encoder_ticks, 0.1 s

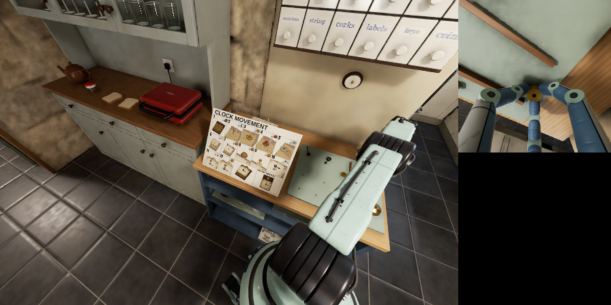R joints 88 78 33 8 67 -28, 2 -716 826, 1 -3 -100, 46 -89 3, 19, tips 0 -18 146, 14 8 146, -15 9 146. Torso joints 281. Base. Camera 32 160 1529, 51 -42 -75, -64 -77 0
3044,2932,2427,2144,2814,1730,19,0,-18,146,14,8,146,-15,9,146,281,0,0,2048

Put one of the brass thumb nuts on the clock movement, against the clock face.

3046,2913,2439,2143,2822,1730,4,0,-7,141,0,0,138,-2,2,139,281,0,0,2048
